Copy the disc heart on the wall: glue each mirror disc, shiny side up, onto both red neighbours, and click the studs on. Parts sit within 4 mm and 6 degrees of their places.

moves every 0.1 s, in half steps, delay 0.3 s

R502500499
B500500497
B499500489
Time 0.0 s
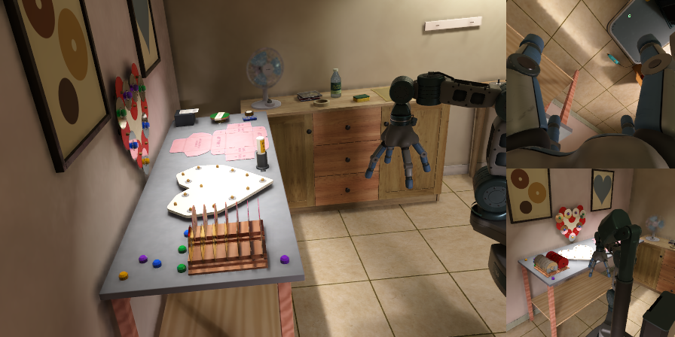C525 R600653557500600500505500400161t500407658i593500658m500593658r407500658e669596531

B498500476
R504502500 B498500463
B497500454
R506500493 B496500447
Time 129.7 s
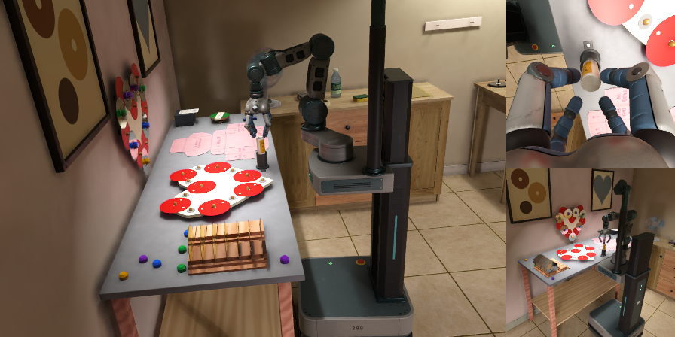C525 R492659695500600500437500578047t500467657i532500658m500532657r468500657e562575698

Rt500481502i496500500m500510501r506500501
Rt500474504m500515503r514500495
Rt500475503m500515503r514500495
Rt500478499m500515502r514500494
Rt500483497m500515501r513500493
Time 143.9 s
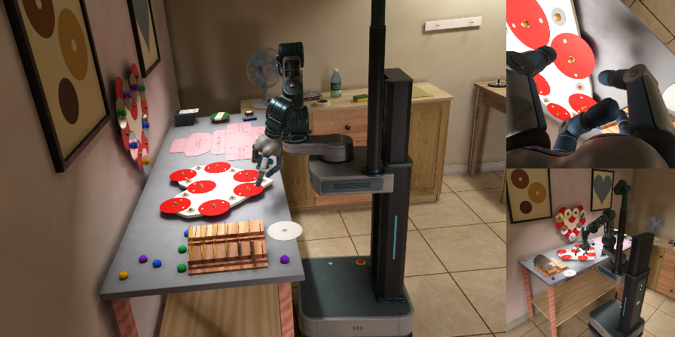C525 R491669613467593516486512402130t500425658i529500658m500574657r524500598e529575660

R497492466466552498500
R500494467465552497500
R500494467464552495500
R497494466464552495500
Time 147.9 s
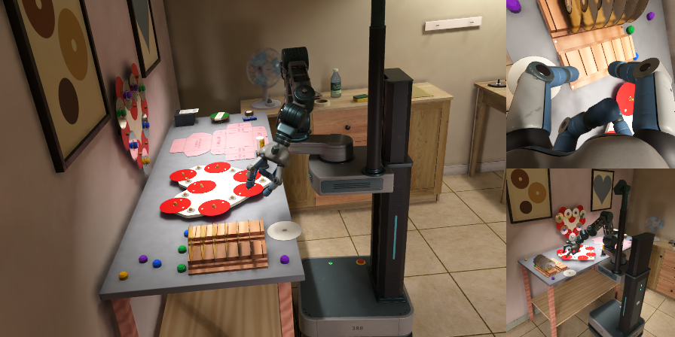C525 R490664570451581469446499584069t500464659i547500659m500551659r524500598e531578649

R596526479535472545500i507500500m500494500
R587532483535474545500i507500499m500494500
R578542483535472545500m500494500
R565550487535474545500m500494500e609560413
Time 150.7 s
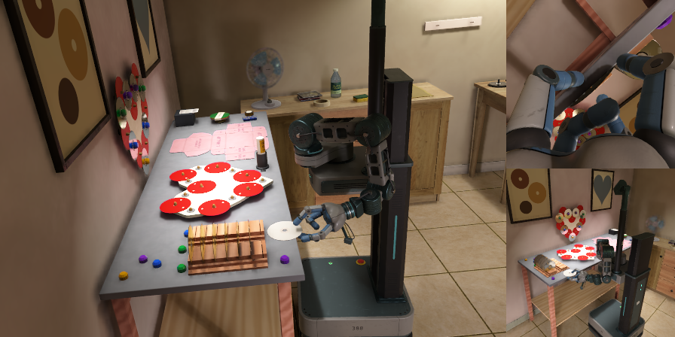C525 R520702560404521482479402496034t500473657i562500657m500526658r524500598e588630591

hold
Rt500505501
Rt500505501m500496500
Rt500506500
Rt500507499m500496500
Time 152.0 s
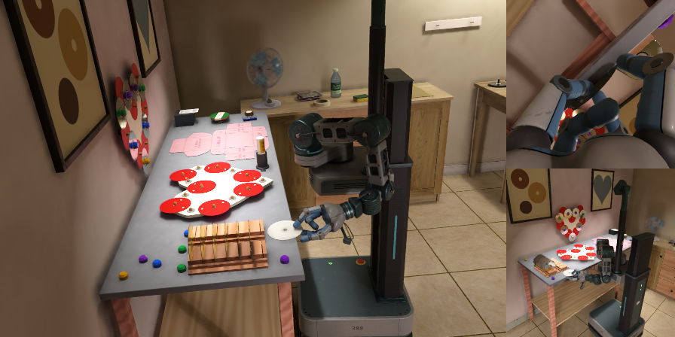C525 R520702560404521482479402496002t500494655i562500657m500515657r524500598e588630591

Rt500502498
Rt500503498m500495498
Rt500504497
Rt500505497
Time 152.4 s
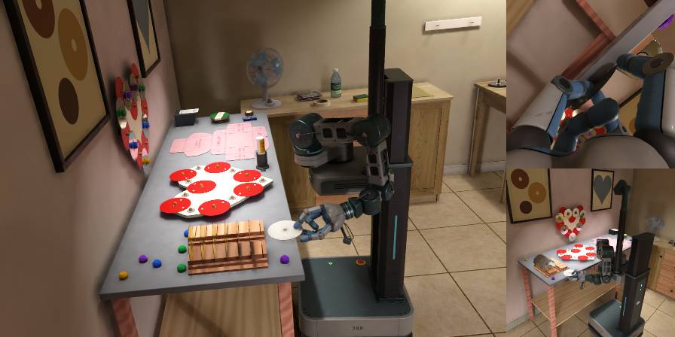C525 R520702560404521482479402496000t500494655i562500657m500512657r524500598e588630591

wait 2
R498490501
R498482501
R500480500
R500480500
R500480500
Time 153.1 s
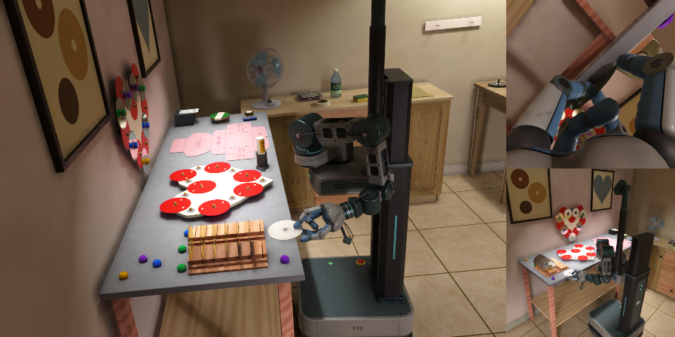C525 R520702560404521482479402496000t500495654i562500657m500512657r524500598e588629591

R500480500
R500480500
R500482500
R501488502e503490496
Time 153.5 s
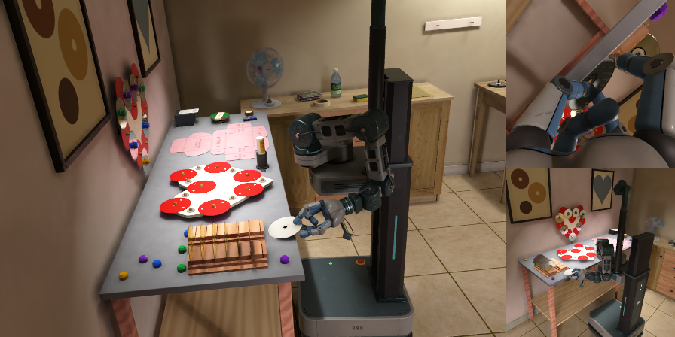C525 R520697560404521482479402496000t500496654i562500657m500512657r524500598e587625592

Re507494492
hold
hold
R496492502
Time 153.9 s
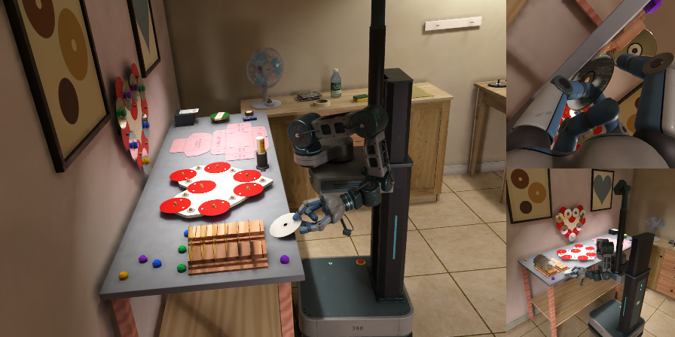C525 R520693560404521482479402496000t500496654i562500657m500512657r524500598e586622593

R496484500
R496480500
R497480499
R496482500
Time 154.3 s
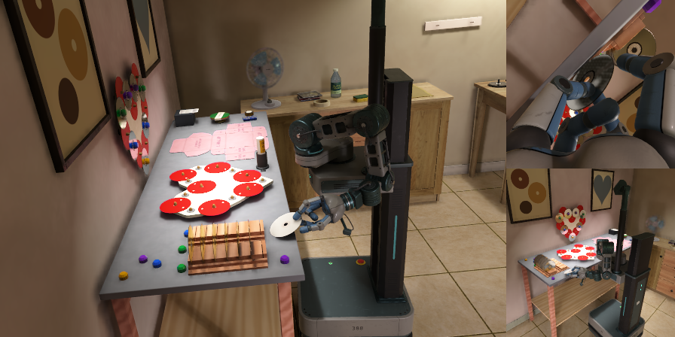C525 R520693560404521482479402496000t500496654i562500657m500512657r524500598e587621592

R496482500
hold
hold
hold
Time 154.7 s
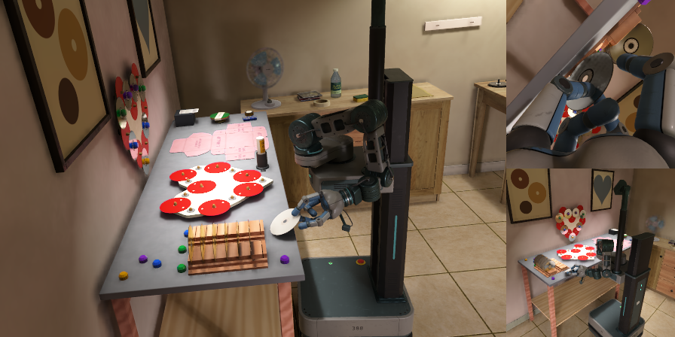C525 R519689560404521482479402496000t500496654i562500657m500512657r524500598e585618593

R500482500
R500466500
R499458503
R496456502503498501500
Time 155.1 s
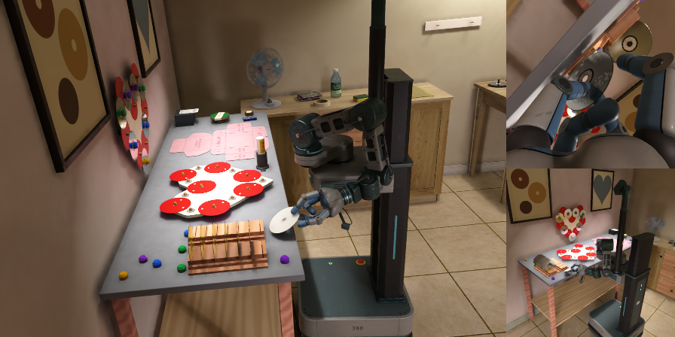C525 R518687560404521482479402496000t500496654i562500657m500512657r524500598e585617593

R490460502510494502500e500448496
R484468503520490499500
R484476503533486500500
R477482509544480499500
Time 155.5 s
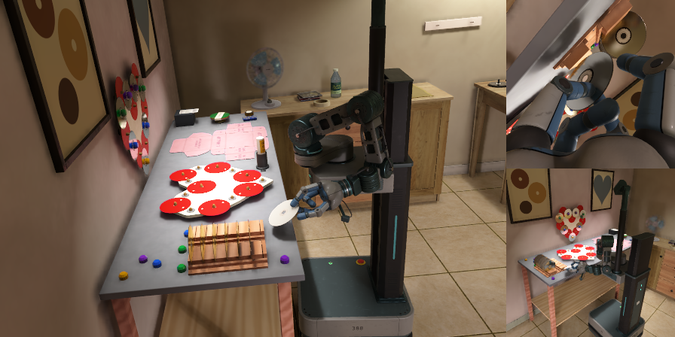C525 R518679560404521481479402495000t500496654i562500657m500512657r524500598e582609596

R476486509550478498500e455450535
R475488508550476498500e446458537
R470488507550476498500e439460540
R470488507550476498500e435462544
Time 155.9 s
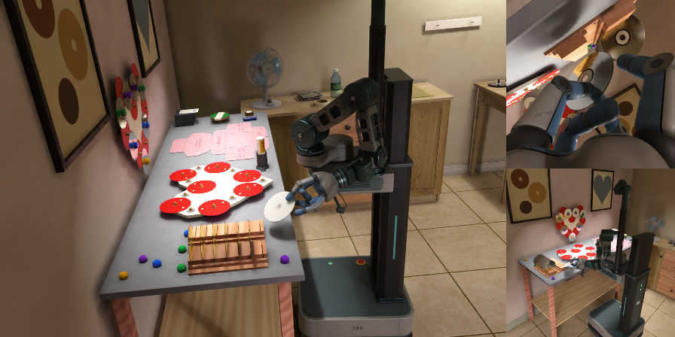C525 R514674561406527477481406471000t500496654i562500657m500512657r524500598e579598598

R472488507550478498500e434466547
R470490507550478498500e437470543
R471492505550476498500e443474538
R475492503550476498500e449476533
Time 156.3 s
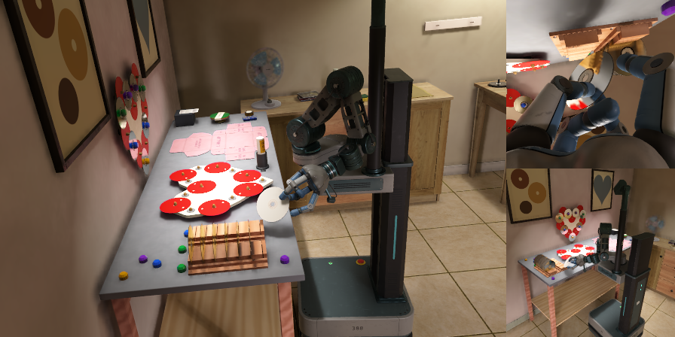C525 R509672563412538473488424436000t500496654i562500657m500512657r524500598e566590606

R478494504550476498500e457478525
R479498501552476497500
R479502499552476497500
R482504500550476498500
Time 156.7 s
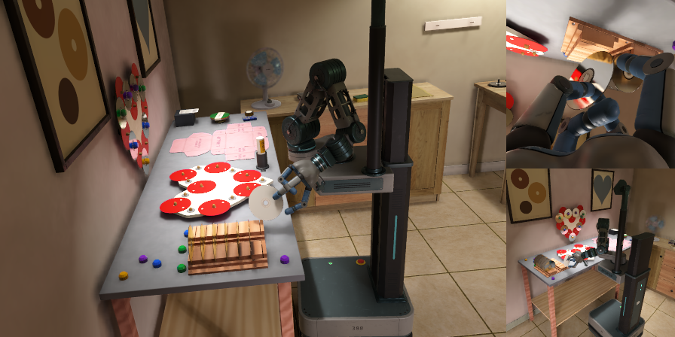C525 R503670564417549475500454411000t500496654i562500657m500512657r524500598e554584614

R485506501550476503500
R487506500547474506500
R491508495546472509500
R492508497547470511500
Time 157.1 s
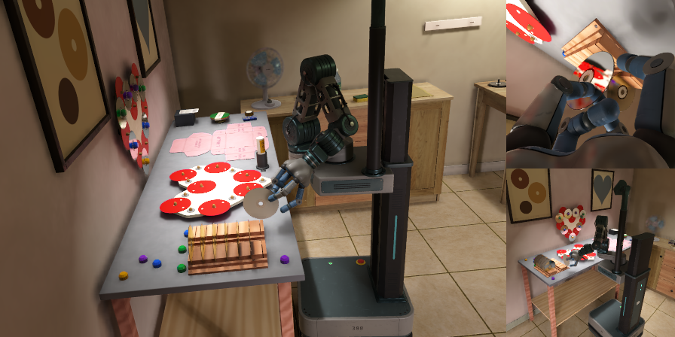C525 R499671564422559481516489402000t500496654i562500657m500512657r524500598e547581617

R494510496546470513500
R494512496546472513500
R495512498546472513500
R496514497545470512500
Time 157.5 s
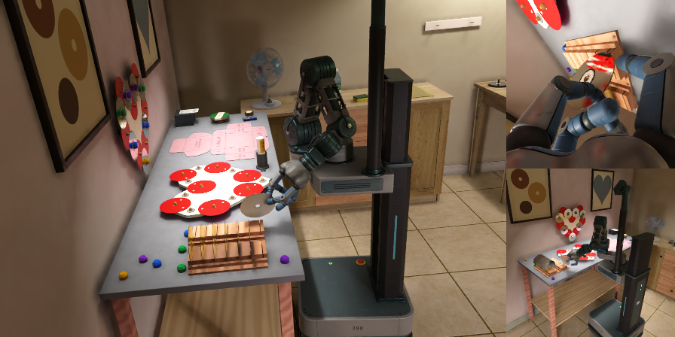C525 R496672564422561487535525410000t500496654i562500657m500512657r524500598e547582613

R496514497545470512500
R497516495546472513500
R497518495546472513500
R499518494545470512500
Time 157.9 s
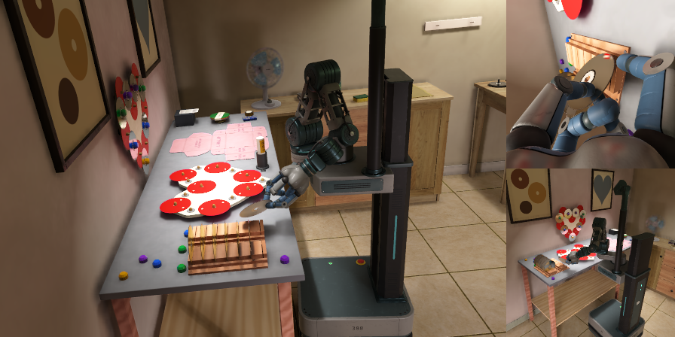C525 R495675563419557490548556433000t500496654i562500657m500512657r524500598e550584607

R498518496545470512500
R499518494544472512500
R501518493541476512500
R500514496533480509500
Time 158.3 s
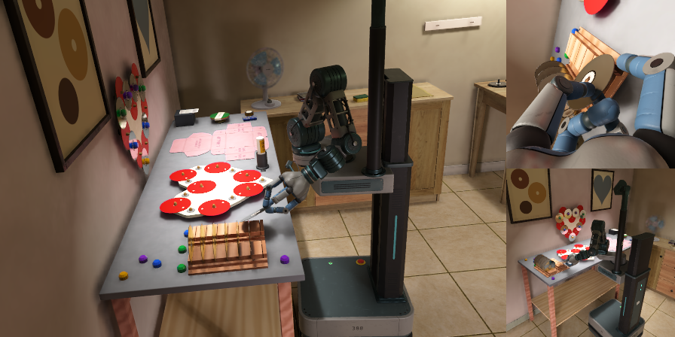C525 R494679562416553491553579468000t500496654i562500657m500512657r524500598e553588600

R499508498518486505500
hold
R500500500500500500500
hold
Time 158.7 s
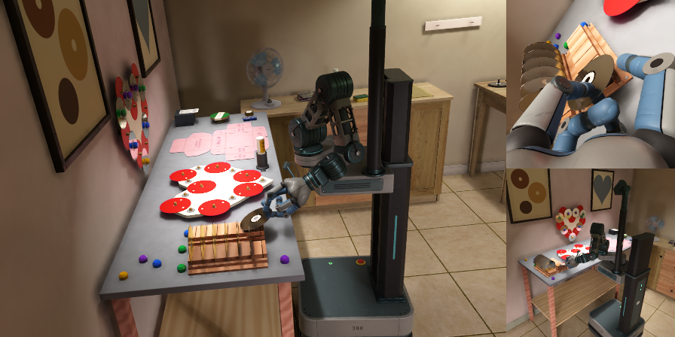C525 R494682561413549490549587503000t500496654i562500657m500512657r524500598e557592594

hold
R501504502500500500500
R501508502
R500510500
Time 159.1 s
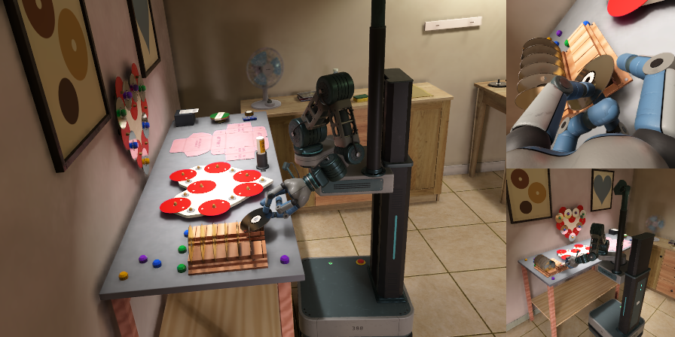C525 R494683561413549490548587506000t500496654i562500657m500512657r524500598e557592593

R500508500
hold
hold
R500500500
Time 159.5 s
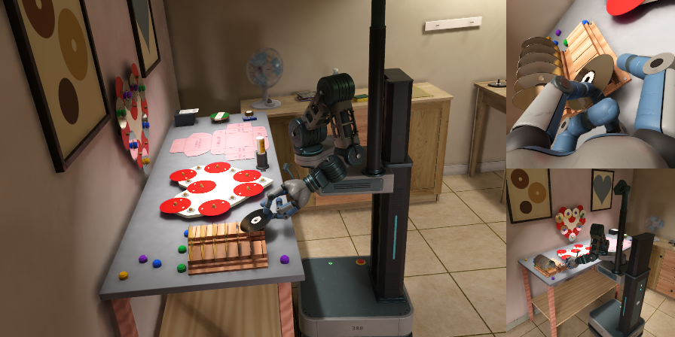C525 R494684561413549490548587506000t500496654i562500657m500512657r524500598e558593592

hold
Rt500490504m500499500
Rt500495500m500499500
Rt500495500m500501500
Rt500495499m500501500
Rt500492502
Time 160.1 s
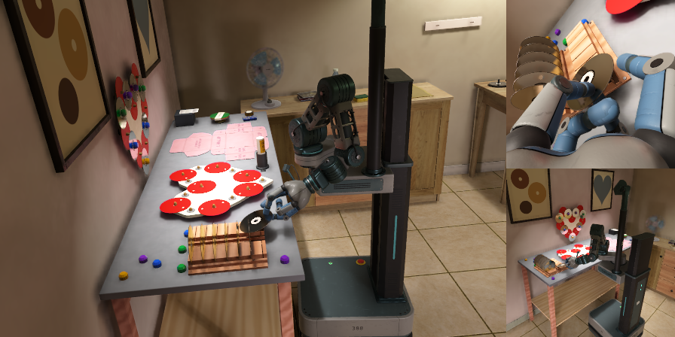C525 R494684561413549490548587506000t500496654i562500657m500512657r524500598e558593592

Rt500490503
Rt500492503
hold
hold
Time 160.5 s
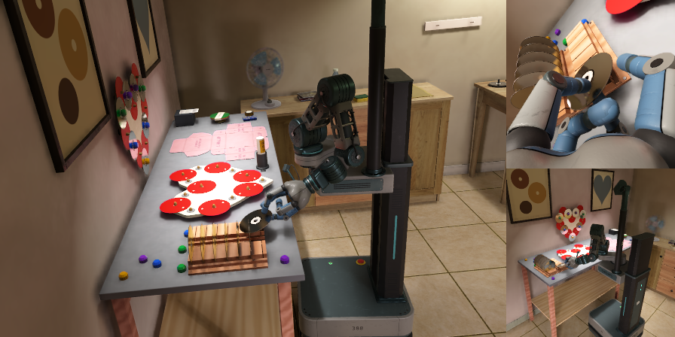C525 R494684561413549490548587506008t500486655i562500657m500513657r524500598e558593592

Rt500499500
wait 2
R501510502
R503518501
R504522500
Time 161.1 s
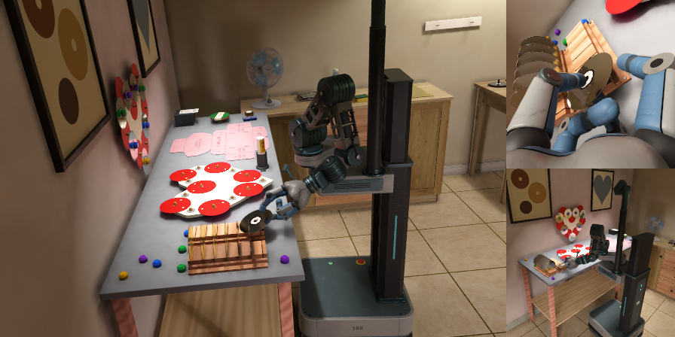C525 R494684561413549490548587506016t500478658i562500657m500513657r524500598e558593592

R503522501
R503520501
R502518499
R502518499
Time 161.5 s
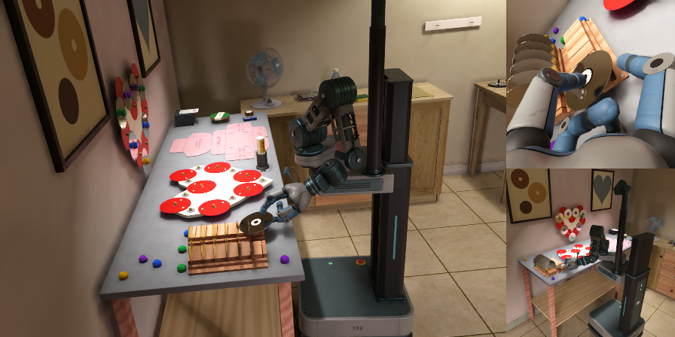C525 R495688561413549490548587506016t500478658i562500657m500513657r524500598e559596590

R503516501
R509512500
R521506501
R527502501t500501500
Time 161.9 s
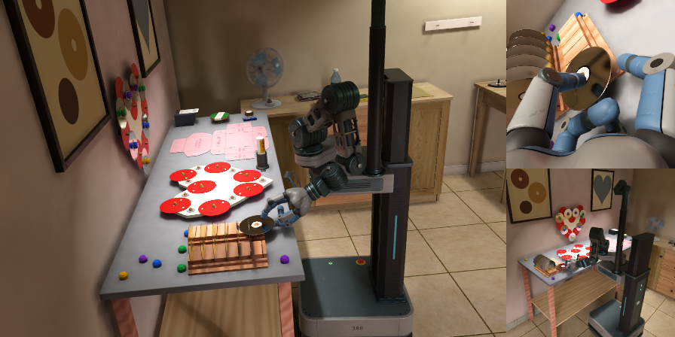C525 R495691561413549490548587506016t500478658i562500657m500513657r524500598e561599587

R528500502t500502500
R528500502
R525496501
R518478500
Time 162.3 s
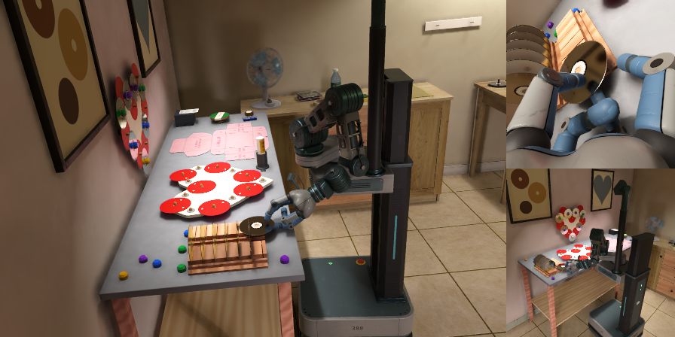C525 R499693561413549489548587506016t500478658i562500657m500513657r524500598e564600587

R511458499
R507442501
R504436500
R503442501
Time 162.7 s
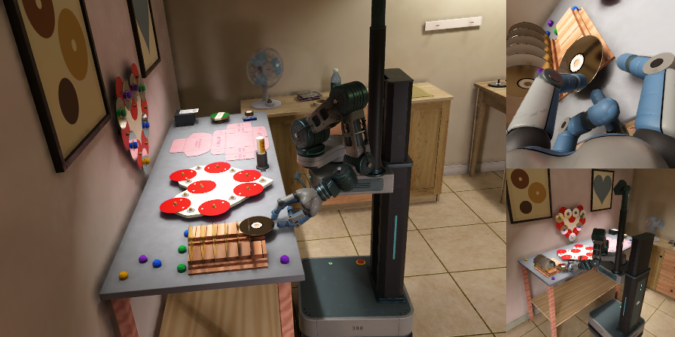C525 R504692561413549489548587506014t500480658i562500657m500513657r524500598e567599588

R501454502
R500474500
R500492500
hold
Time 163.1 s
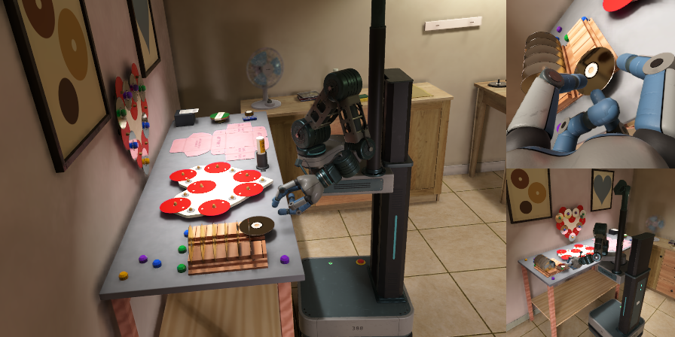C525 R505679561414549489549587506014t500480658i562500657m500513657r524500598e563589596

hold
Rt500490499i488500501m500506500
Rt500483503i491500502
Rt500480504i491500501m500509502
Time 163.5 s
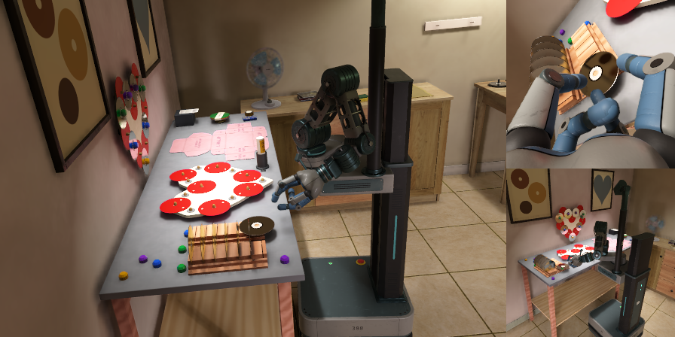C525 R505676561413549490548587506014t500480658i562500657m500513657r524500598e562588598

Rt500478503i491500501m500511503
Rt500481501i490500500m500512503
Rt500482499i490500500m500511502
Rt500482498i490500500m500511502
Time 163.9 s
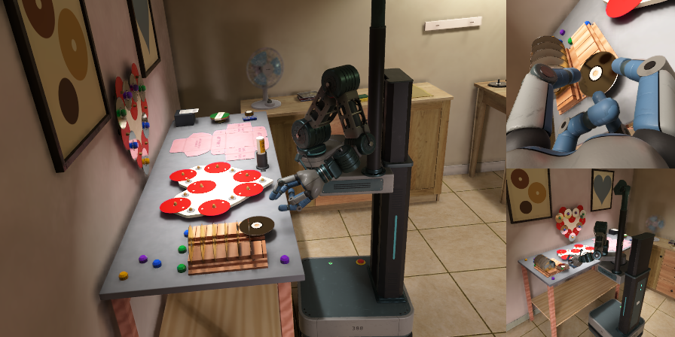C525 R505676561413549490548587506031t500467659i554500658m500517657r524500598e563588598

Rt500483497i490500499m500511501
Rt500486497i490500499m500511501
Ri490500499m500510500
Rt500496499m500511500
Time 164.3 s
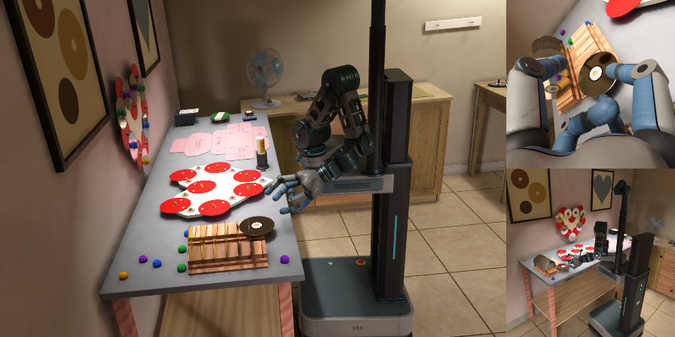C525 R505676561413549490548587506073t500440661i542500659m500532661r524500598e563588598

Rm500511500
R500498500497502499500m500511500
R496496502485510496500m500511499
R492494502470520492500m500510499
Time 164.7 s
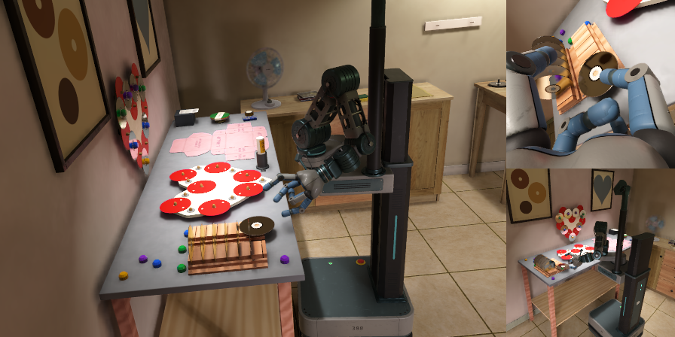C525 R505676561413549490548587506100t500426658i530500658m500544661r524500598e563588598

R490494502459528488500m500510499
R491494504452532487500m500510498
R491492504449534486500m500510498
R489492505449534486500m500510498
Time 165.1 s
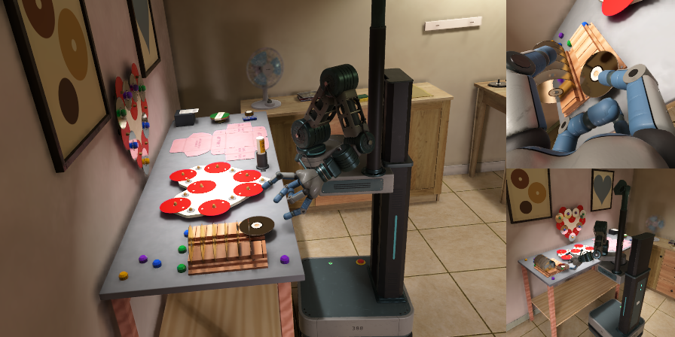C525 R505676561414550490550587497111t500426658i529500658m500556661r524500598e561587599

R488492503449532486500m500508498
R488494503449532486500
R490494502449534486500m500503499
R490494502449534486500
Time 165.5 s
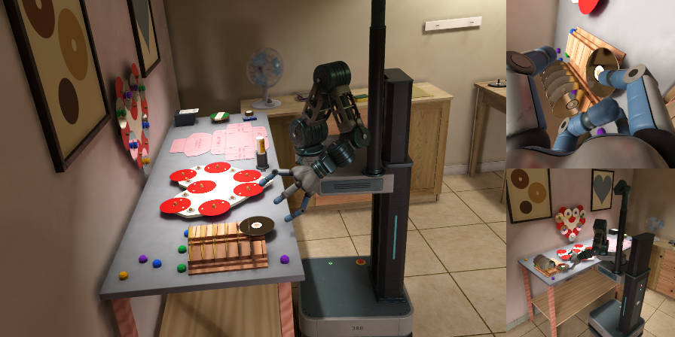C525 R502674562417555492551570450124t500426658i529500658m500569659r524500598e556585603

R488494503449534486500
R489494505449532486500
R490496502449532486500
R490498502449534486500
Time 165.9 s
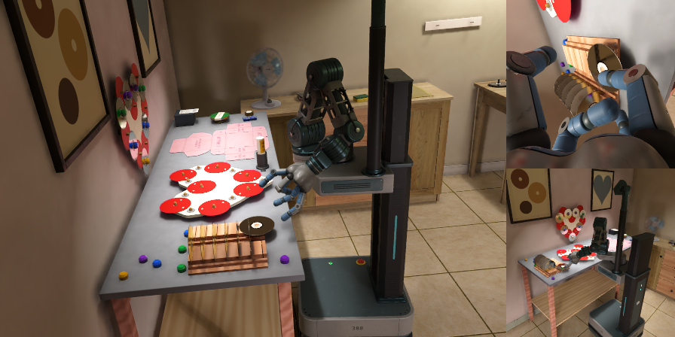C525 R500673563420560490540540418130t500426658i529500658m500574658r524500598e551582608

R489498501449534486500
R489498501449534486500
R489498501451536486500
R489498501453538485500e483500519
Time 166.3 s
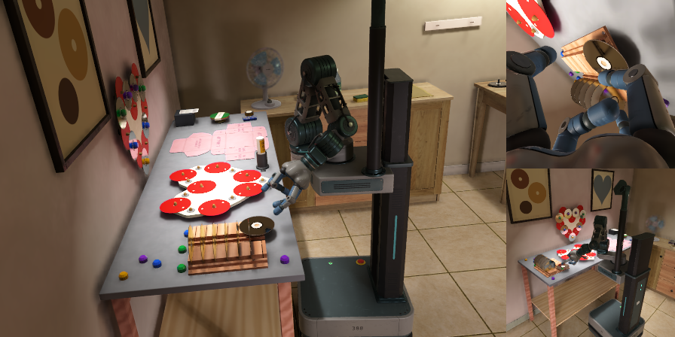C525 R498672563423563486519502402130t500426658i529500658m500574658r524500598e546581614

R489500501457540483500e483504515
R489500501458542482500e485504510
R490500498459544484500
R489500496459544484500
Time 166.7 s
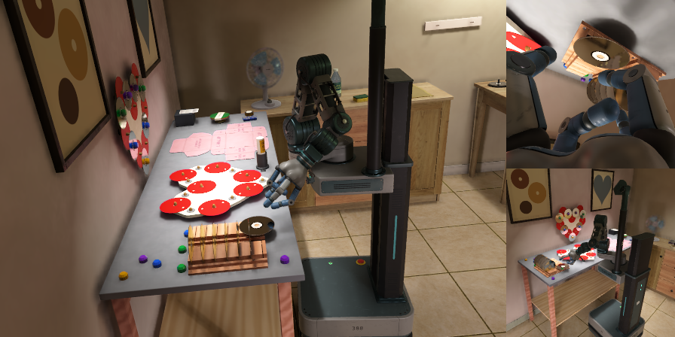C525 R496672563426565483491465407130t500426658i529500658m500574658r524500598e543580618

R488502499460544481500
R490502498460544481500
R489502496458544482500
R489504496458544482500
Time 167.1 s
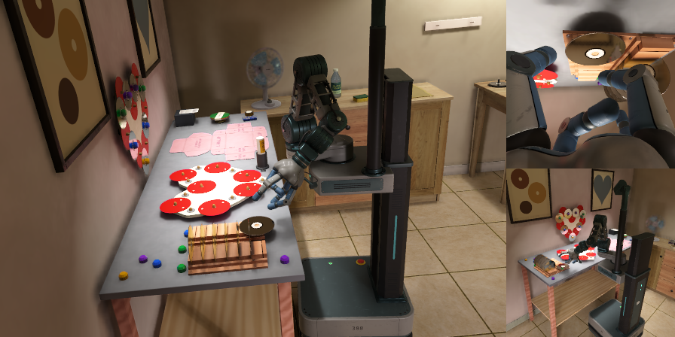C525 R494672563428568486462445426130t500426658i529500658m500574658r524500598e540581619

R488504497459544484500
R489504496461544483500
R489506496460544481500
R489506496458544482500
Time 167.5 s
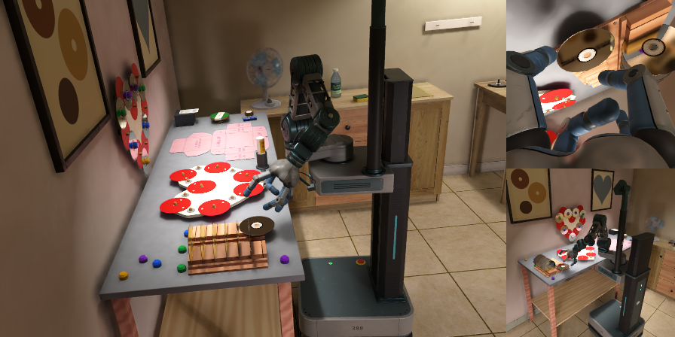C525 R491673562434574487432434467130t500426658i529500658m500574658r524500598e537581621

R490506498459544484500
R491504495459542484500
R489506496458542482500
R490506498458544482500
